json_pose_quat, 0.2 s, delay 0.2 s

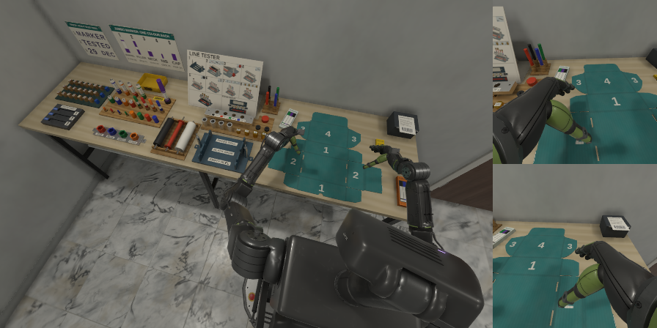R 609 -182 921, 16 55 -82, 96 -26 1, 96, tips 15 -12 123, 21 106 124, 4 106 125, -13 107 122, -28 104 102. L 609 146 922, 15 -56 -82, -97 -25 0, 96, tips 15 12 123, 21 -106 124, 4 -106 125, -13 -107 122, -28 -104 102. Base. Camera -34 202 1783, 47 15 -87, 27 -96 -2
{"right": {"position": [0.609, -0.182, 0.921], "rotation": [0.180, -0.757, -0.580, -0.240], "gripper": 0.096, "thumb": [0.015, -0.012, 0.123], "index": [0.021, 0.106, 0.124], "middle": [0.004, 0.106, 0.125], "ring": [-0.013, 0.107, 0.122], "little": [-0.028, 0.104, 0.102]}, "left": {"position": [0.609, 0.146, 0.922], "rotation": [0.185, 0.753, -0.584, 0.240], "gripper": 0.096, "thumb": [0.015, 0.012, 0.123], "index": [0.021, -0.106, 0.124], "middle": [0.004, -0.106, 0.125], "ring": [-0.013, -0.107, 0.122], "little": [-0.028, -0.104, 0.102]}, "base": [0.000, 0.000, 0.000]}

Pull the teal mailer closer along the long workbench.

{"right": {"position": [0.609, -0.182, 0.874]}, "left": {"position": [0.609, 0.147, 0.891], "rotation": [0.185, 0.755, -0.582, 0.239]}}
